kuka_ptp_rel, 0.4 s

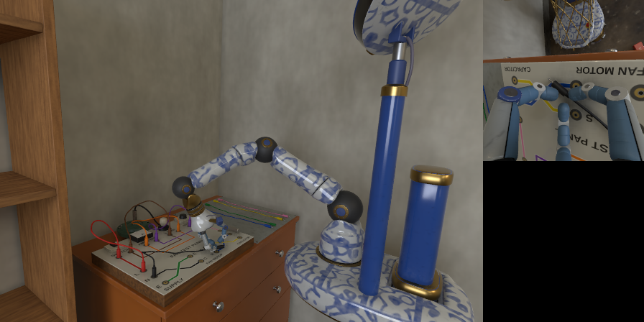R joints -2 57 54 84 -45 92 8, 440 203 957, -27 -39 -88, 49 73 -47, 18, tips 0 -17 132, 15 9 133, -15 9 132. Torso joints 572. Base. Camera -158 940 1439, 55 -81 -18, -82 -57 4

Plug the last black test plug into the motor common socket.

PTP_REL {A1 0.06, A2 0.98, A3 -0.97, A4 0.98, A5 -0.50, A6 -1.89, A7 0.66}
GRIP(16.0)
SET_thumb({thumb_x 0.0, thumb_y 1.4, thumb_z -0.1})
SET_index({index_x -2.9, index_y -1.2, index_z 0.0})
SET_middle({middle_x 2.2, middle_y -1.6, middle_z 0.1})
